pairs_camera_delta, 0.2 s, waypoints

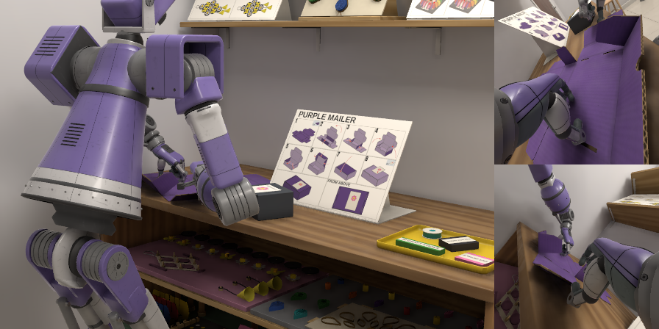R -149 72 2106, -7 63 78, -20 -77 60, 25, tips 15 20 106, 16 75 108, 7 44 74, -10 41 66. L -252 68 2356, 7 97 24, -90 -4 44, 26, tips 14 -18 107, 16 -75 107, 7 -43 74, -10 -41 66. Base. Camera 524, 0 -98 -19

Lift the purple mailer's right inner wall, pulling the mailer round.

R: position x=-5 y=-9 z=+13 rotation rx=+0.7 ry=+0.2 rz=+0.1 grip=-3 thumb thumb_x=+1 thumb_y=+2 thumb_z=+0 index index_x=+0 index_y=+0 index_z=+0 middle middle_x=+0 middle_y=+0 middle_z=+0 ring ring_x=+0 ring_y=+0 ring_z=+0 | L: position x=+0 y=+13 z=-1 rotation rx=-1.2 ry=+0.2 rz=-0.5 grip=+2 thumb thumb_x=+4 thumb_y=+2 thumb_z=+2 index index_x=+0 index_y=+0 index_z=+0 middle middle_x=+0 middle_y=+0 middle_z=+0 ring ring_x=+0 ring_y=+0 ring_z=+0 | base forward=+0 left=+0 turn_left=+0.0
